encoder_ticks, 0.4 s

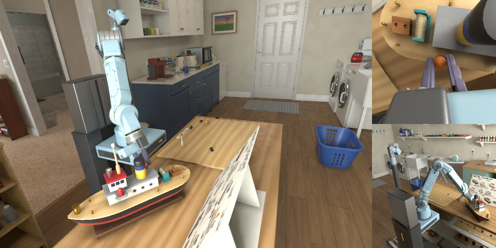R joints 47 20 0 124 51 20 -89, 418 -317 975, 47 -13 -87, -26 -96 1, 21. Torso joints 506. Base. Camera 840 -836 1390, -40 83 -39, 91 41 -6
2588,2279,2050,3462,2631,2280,1033,21,506,0,0,2048

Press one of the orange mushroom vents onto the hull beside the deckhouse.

2614,2294,2081,3469,2676,2256,995,0,506,0,0,2048
